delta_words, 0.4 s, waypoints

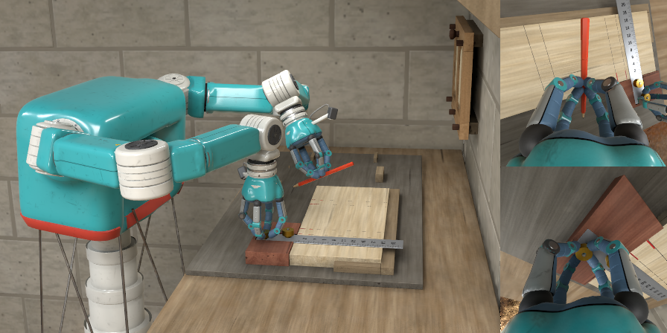R 11 592 1502, 1 100 1, 95 0 -32, 17, tips 0 -15 121, 16 0 122, 0 15 122, -15 0 121. L 142 518 1666, 38 83 -41, 27 -52 -81, 3, tips 0 8 122, 9 0 122, 0 -9 122, -9 0 122. Base. Camera 645, -1 29 96, 100 3 0

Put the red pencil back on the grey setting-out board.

R down 2 near 2 tipaway 0 close 15t500525482i465496472m502469478r533496473 L left 102 down 12 away 123 tipaway 20 ccw 6 tipleft 18 close 3t502477483i461500451m504534471r536501461
